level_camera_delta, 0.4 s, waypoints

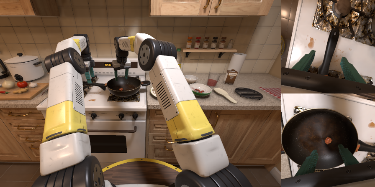R -137 360 830, -13 94 32, -92 0 -39, 60. L -357 366 835, -4 99 15, -5 -15 99, 74. Camera 516, 0 51 86, 100 0 0

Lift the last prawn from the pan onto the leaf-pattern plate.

R494539513500500501494 L499542508500501501479
